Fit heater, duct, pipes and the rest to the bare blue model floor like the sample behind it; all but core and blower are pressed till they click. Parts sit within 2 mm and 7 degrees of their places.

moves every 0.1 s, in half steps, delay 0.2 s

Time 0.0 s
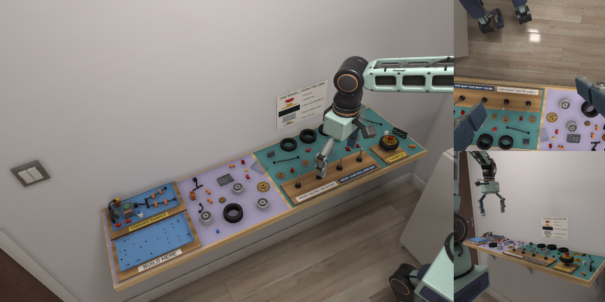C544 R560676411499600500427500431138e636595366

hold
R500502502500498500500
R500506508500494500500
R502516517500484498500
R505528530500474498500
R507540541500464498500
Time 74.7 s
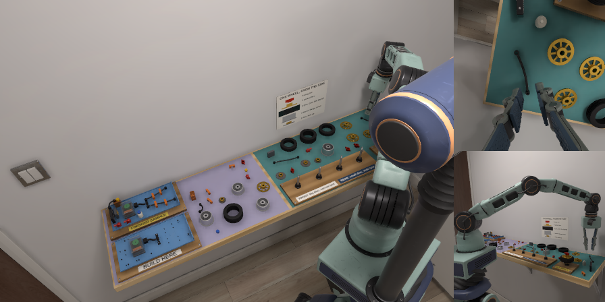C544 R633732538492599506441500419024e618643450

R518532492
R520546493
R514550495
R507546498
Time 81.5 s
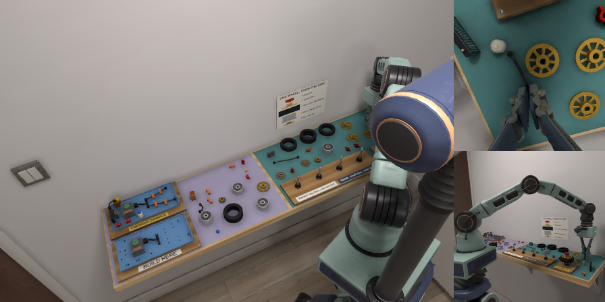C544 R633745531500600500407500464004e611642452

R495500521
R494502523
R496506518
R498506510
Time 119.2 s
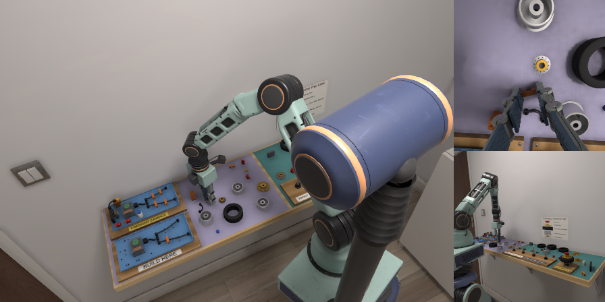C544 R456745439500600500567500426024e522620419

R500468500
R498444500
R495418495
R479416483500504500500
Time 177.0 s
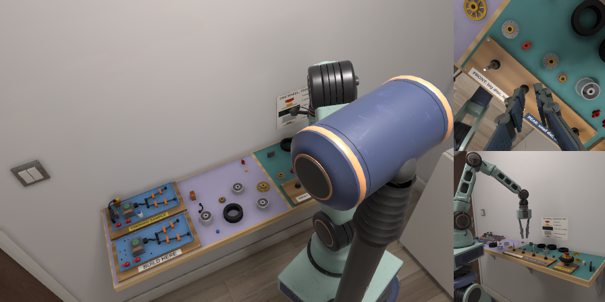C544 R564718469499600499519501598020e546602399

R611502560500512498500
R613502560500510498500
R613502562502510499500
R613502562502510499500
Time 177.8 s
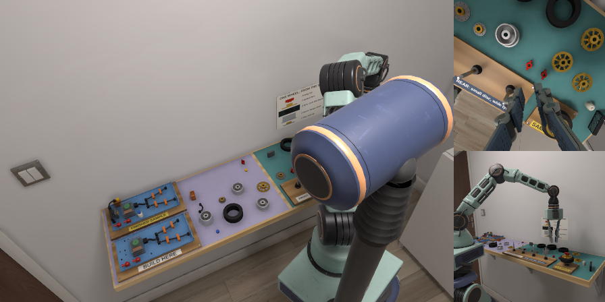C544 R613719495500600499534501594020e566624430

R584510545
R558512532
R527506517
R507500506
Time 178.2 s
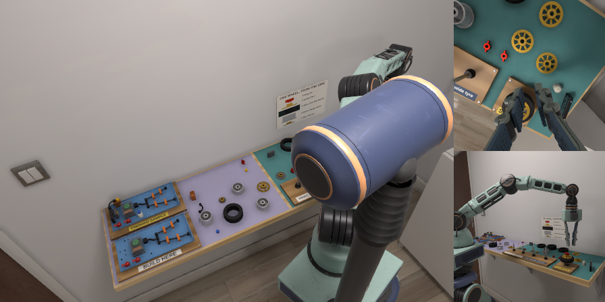C544 R634721506499600499537501593020e582641438

hold
R500498502500500498500
R500500500
B500499500
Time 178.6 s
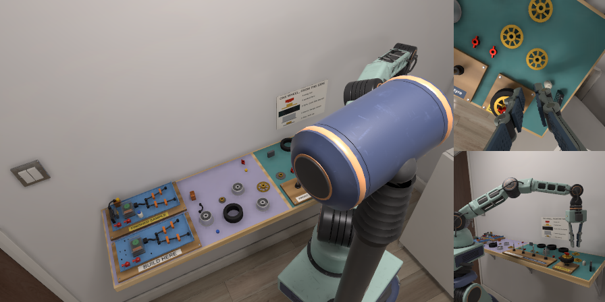C544 R636722507500600500537500593020e582642438

B498494500
B495486500
B492478500
B491475500
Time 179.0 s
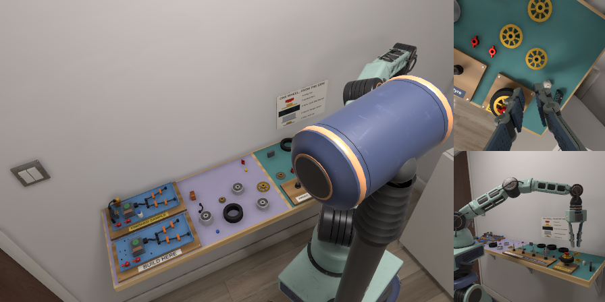C544 R637722508500600500537500593020e584641440

B491478500
B494484500
hold
hold
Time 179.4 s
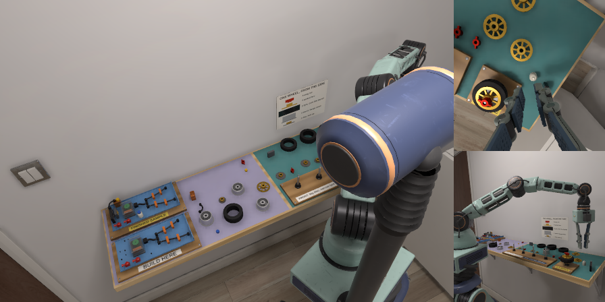C544 R647722512500600500537500593020e594641444

hold
hold
hold
hold
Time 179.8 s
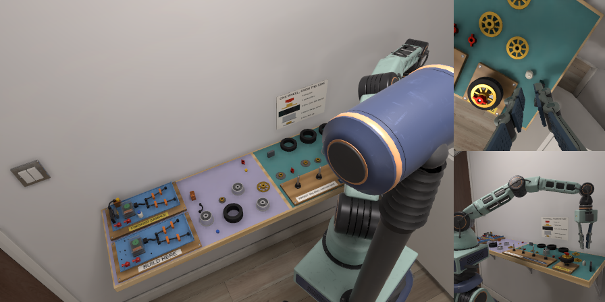C544 R647722512500600500537500593020e594641444

R500524500
R500548500
R498556500
R500542500
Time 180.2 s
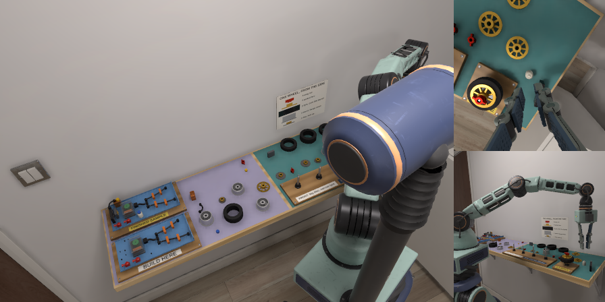C544 R648725512500600500537500593020e594643444

R500524500
R500508500
R500500500
hold
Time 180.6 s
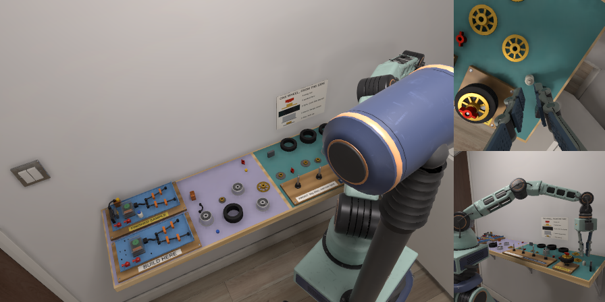C544 R647733512500600500537500593019e594645445

R500502500500500500510
R498510501
R495518505
R492522506
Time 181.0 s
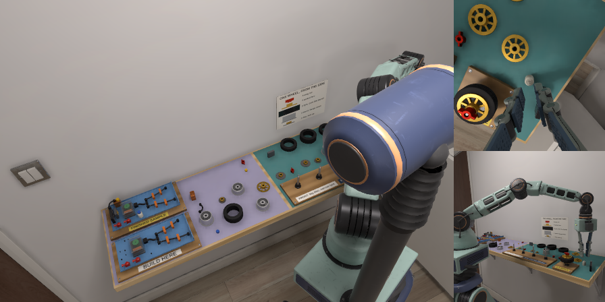C544 R647734512500600500537500593026e593645446

R493524504
R495528503
R500530502
R500530500
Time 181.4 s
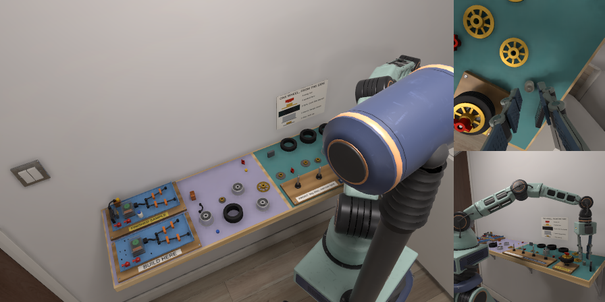C544 R646739513500600500537500593030e593647447

R500524498
R500514500
hold
hold
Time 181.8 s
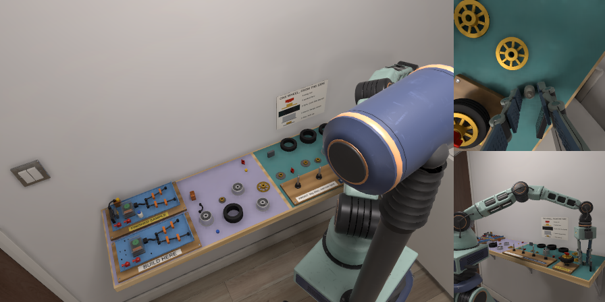C544 R646744513500600500537500593029e593649448

hold
R500500500500500500478
hold
hold
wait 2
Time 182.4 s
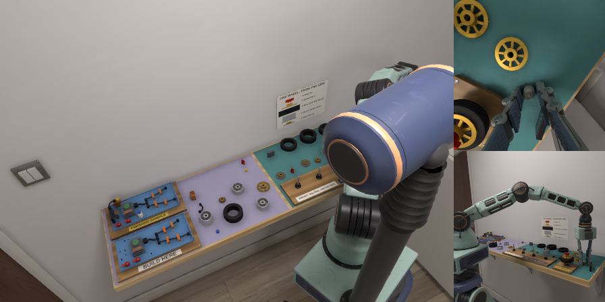C544 R646744514500600500537500593017e593649448

hold
hold
hold
R500484500
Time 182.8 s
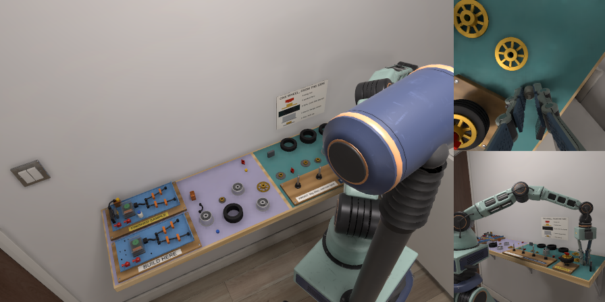C544 R646744514500600500537500593016e593649448

R500458500
R495426497
R487398493
R462398479500496502500
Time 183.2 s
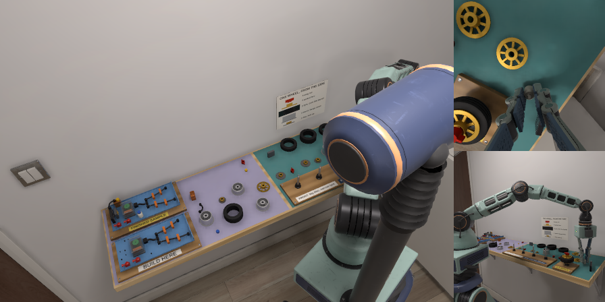C544 R646738513500600500537500593016e593645446

R425424460500488502500
R400450445498480500500
R391466441498474500500
R389478440498470501500
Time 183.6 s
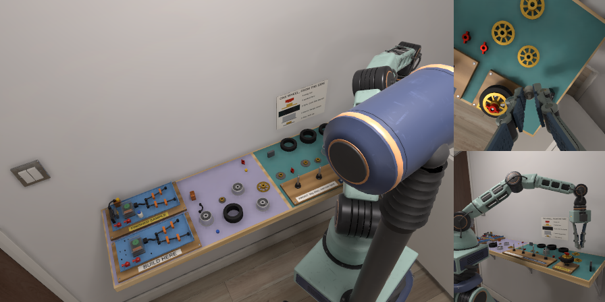C544 R635719507500600501531499595016e581626437

R385486438498468501500
R385488438498468501500
R387490438498466501500
R387494438498464501500
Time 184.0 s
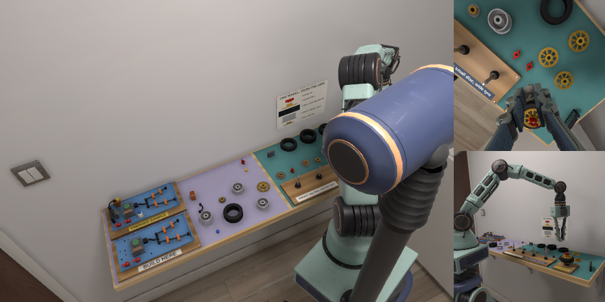C544 R610715494500600501509499600016e567610421

R385496438498462500500
R385498440498460500500
R385498440498460501500
R389500439500460502500
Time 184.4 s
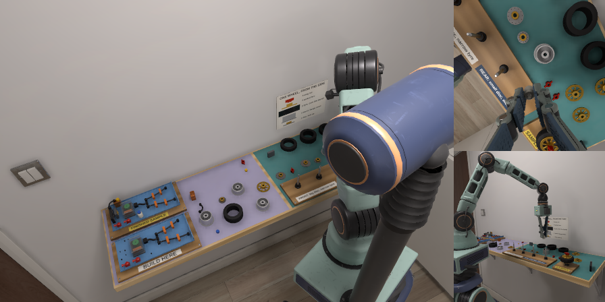C544 R585713480501600500482500598016e561601404

R389500439500458502500
R387502438498456501500
R385504440498456501500
R387504440498458501500
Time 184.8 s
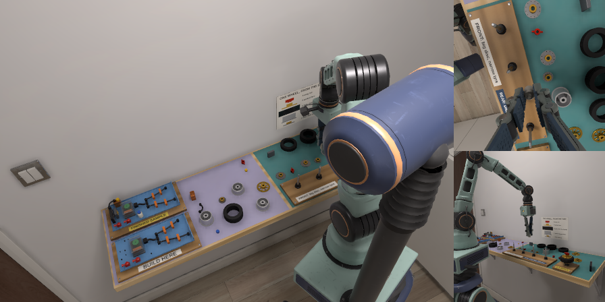C544 R561713467500600501452500588016e559597390

R389504439498456501500
R387506438500456502500
R389506440500456502500
R389506440500456502500
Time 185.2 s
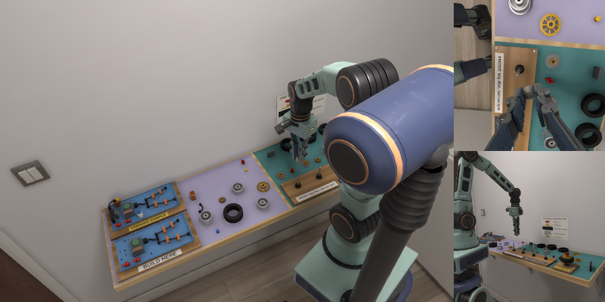C544 R536714453501600500426501567016e558595383

R389508440498456501500
R387508440498456501500
R387508440500456502500
R387508440500456502500
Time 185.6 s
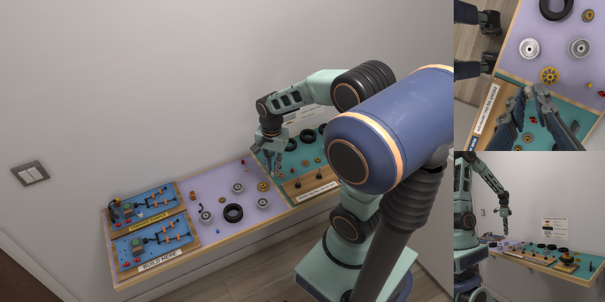C544 R511716440501600500408501539016e554596382

R385510440500456502500
R386512442498458501500
R388512442498460501500
R388512442500462502500
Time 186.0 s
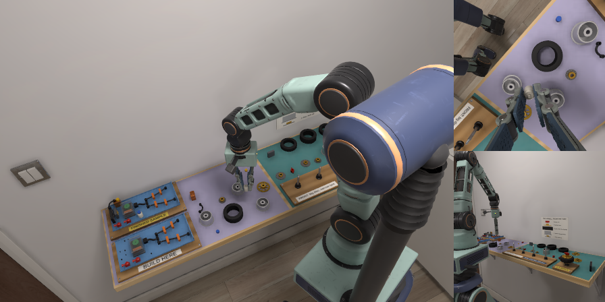C544 R486718426501600500400501506016e544598385

R387512440500462502500
R387514440500462502500
R386516442500464502500
R386516442499466504500
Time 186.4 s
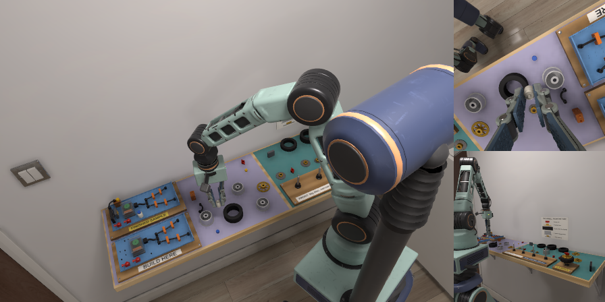C544 R462720413501600500403501477016e529604388

R387516440499468504500
R387518440500470502500
R389520440500472502500
R390522443500476502500
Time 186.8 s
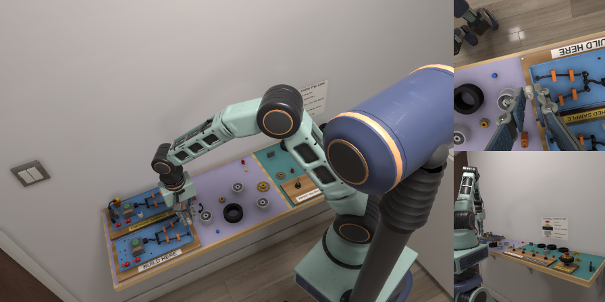C544 R437724399501600500412501453016e511615389

R398524447501482502500
R420526458501488502500
R447528473
R472520487
